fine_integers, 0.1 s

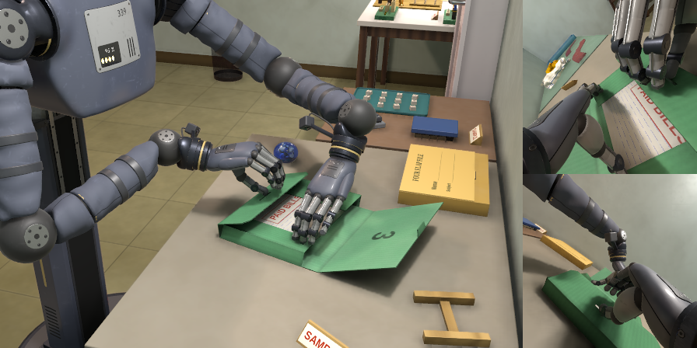R 410 94 828, 60 29 -75, 70 27 66, 25, tips 15 23 124, 21 63 126, 4 63 126, -12 64 122, -27 66 109. L 526 76 773, 1 -5 -100, 5 100 -5, 96, tips 15 37 104, 21 -130 107, 4 -131 108, -13 -131 104, -31 -125 83. Base. Camera 925 -851 1392, -44 78 -45, 87 50 0
41002,9433,82785,14682,21987,8720,2479,1479,2328,12401,2079,6338,12592,374,6276,12565,-1241,6395,12173,-2749,6559,10921,52555,7620,77303,839,31297,-788,9600,1491,3749,10449,2114,-12951,10707,411,-13061,10784,-1262,-13085,10435,-3072,-12501,8316,0,0,0

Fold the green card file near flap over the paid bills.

40790,9377,82333,15331,21506,8638,0,1675,4625,11745,2030,5237,12134,425,5596,12254,-1242,6227,12173,-2751,6411,10918,52287,7786,76115,813,31444,-644,9600,1775,4100,10096,2110,-12906,10731,523,-12583,11126,-1251,-13056,10489,-3066,-12505,8310,0,0,0
